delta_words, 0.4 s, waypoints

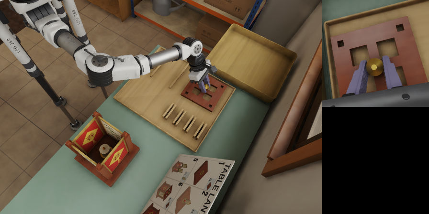R 239 835 526, 41 86 -29, -57 0 -82, 27. Base. Camera 875, 4 89 45, 100 -4 0

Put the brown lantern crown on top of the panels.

R left 12 up 50 near 9 tipaway 0 close 27 B500500500
